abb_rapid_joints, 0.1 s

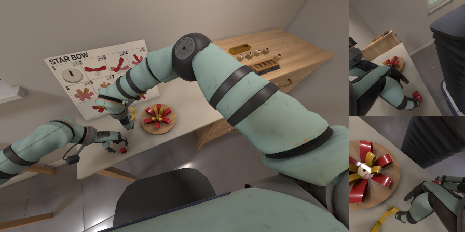R joints 112 4 -112 72 -82 64 62, 453 105 57, 62 0 -79, -79 -1 -62, 18, tips 12 18 105, 13 60 106, 5 36 62. L joints 29 65 -38 127 104 -68 6, 328 157 63, -24 -10 -97, -36 93 -1, 27, tips 12 -12 105, 13 -66 106, 5 -37 62. Torso joints 241. Base. Camera 132 -15 553, 51 -15 -84, -23 -97 3
T_ROB_R: MoveAbsJ [112.5,4.3,-112.3,72.2,-81.9,63.8,62.0], vmax, fine, tool0;
T_ROB_R: g_MoveTo 17.6;
T_ROB_R: Set_thumb [12.4,18.2,104.8];
T_ROB_R: Set_index [13.0,60.4,105.6];
T_ROB_R: Set_middle [5.4,36.4,62.4];
T_ROB_L: MoveAbsJ [29.1,65.5,-37.9,127.3,103.9,-67.7,6.0], vmax, fine, tool0;
T_ROB_L: g_MoveTo 26.8;
T_ROB_L: Set_thumb [12.3,-11.9,104.7];
T_ROB_L: Set_index [12.5,-66.1,105.6];
T_ROB_L: Set_middle [5.3,-36.6,62.0];
Set_torso [241.4];
Set_base [0.0,0.0,0.0];

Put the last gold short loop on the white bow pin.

T_ROB_R: MoveAbsJ [110.4,3.4,-112.8,69.0,-82.0,63.5,59.9], vmax, fine, tool0;
T_ROB_R: g_MoveTo 17.9;
T_ROB_R: Set_thumb [12.5,18.0,104.8];
T_ROB_R: Set_index [12.1,60.8,105.6];
T_ROB_R: Set_middle [5.4,36.6,62.2];
T_ROB_L: MoveAbsJ [28.0,64.3,-38.8,126.1,101.9,-67.0,5.3], vmax, fine, tool0;
T_ROB_L: g_MoveTo 27.2;
T_ROB_L: Set_thumb [12.4,-11.5,104.6];
T_ROB_L: Set_index [12.0,-66.6,105.5];
T_ROB_L: Set_middle [5.2,-36.6,61.3];
Set_base [0.1,0.0,0.0];
